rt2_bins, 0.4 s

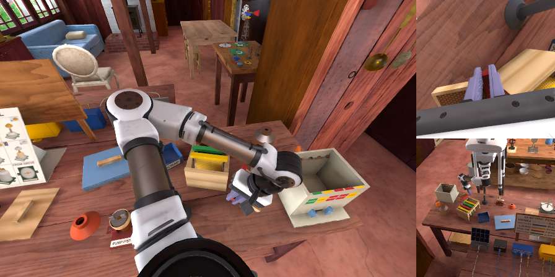R 475 -133 92, 19 39 -90, 50 75 43, 13. Base. Camera 250 -14 600, 70 -12 -70, -17 -99 0

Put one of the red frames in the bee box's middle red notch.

0 115 126 149 193 80 106 235 128 128 128
